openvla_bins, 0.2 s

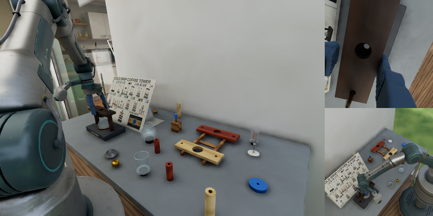R -365 23 892, 10 94 31, -67 30 -68, 65. Base. Camera 423, -7 -94 -34

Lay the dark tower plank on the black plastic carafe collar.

128 128 128 128 128 128 197 128 128 128
